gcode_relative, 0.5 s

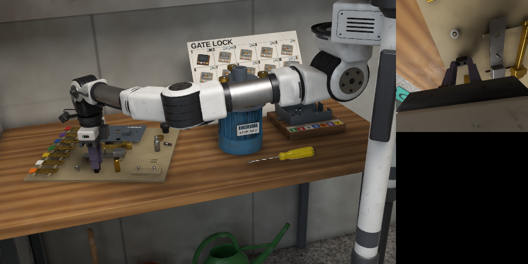R 872 153 38, 0 0 -100, 40 -92 0, 25. Base. Camera 10 1050 663, 46 -79 -41, -88 -48 -5

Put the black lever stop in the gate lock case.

G91 G1 X-4.6 Y-21.0 Z72.6 A-0.4 B-0.3 C0.6 S0.3
